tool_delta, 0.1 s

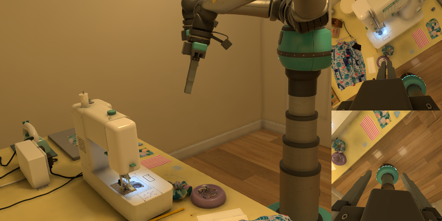R 90 245 1311, 0 100 0, 19 0 98, 80. L 44 255 999, -30 95 -11, -10 8 99, 4. Camera 590, -3 30 95, 100 9 0

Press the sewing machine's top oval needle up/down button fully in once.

R500500500 L519496531505513489496
